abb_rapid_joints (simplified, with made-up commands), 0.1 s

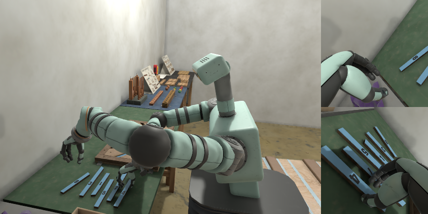R joints 93 12 -76 96 82 -122 143, 469 120 17, 0 0 -100, 100 -3 0, 25, tips 13 21 105, 18 58 105, 3 58 105. L joints 126 80 -104 102 105 -60 58, 612 250 195, 0 1 -100, -98 18 0, 26, tips 13 -20 104, 18 -58 105, 3 -59 105. Torso joints 145. Base. Camera 184 867 638, 19 -93 -32, -98 -21 4
T_ROB_R: MoveAbsJ [92.7,12.1,-75.6,95.7,81.7,-121.7,142.8], v10, fine, tool0;
T_ROB_R: g_MoveTo 24.9;
T_ROB_R: Set_thumb [12.6,20.6,104.7];
T_ROB_R: Set_index [17.7,58.1,105.1];
T_ROB_R: Set_middle [3.5,58.0,105.4];
T_ROB_L: MoveAbsJ [125.8,79.6,-104.4,101.7,104.5,-60.1,58.1], v10, fine, tool0;
T_ROB_L: g_MoveTo 26.4;
T_ROB_L: Set_thumb [12.5,-19.7,104.4];
T_ROB_L: Set_index [17.6,-58.4,105.5];
T_ROB_L: Set_middle [3.3,-58.8,104.9];
Set_torso [145.0];
Set_base [0.0,0.0,0.0];

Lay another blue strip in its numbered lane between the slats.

T_ROB_R: MoveAbsJ [91.6,11.9,-76.3,95.2,79.7,-120.4,142.1], v80, fine, tool0;
T_ROB_R: g_MoveTo 15.2;
T_ROB_R: Set_thumb [12.5,26.0,104.7];
T_ROB_R: Set_index [17.7,54.5,105.1];
T_ROB_R: Set_middle [3.5,53.6,105.3];
T_ROB_L: g_MoveTo 26.3;
T_ROB_L: Set_thumb [12.2,-19.2,104.4];
T_ROB_L: Set_index [17.6,-58.2,105.4];
T_ROB_L: Set_middle [3.3,-58.4,104.8];
Set_base [0.0,0.1,0.0];
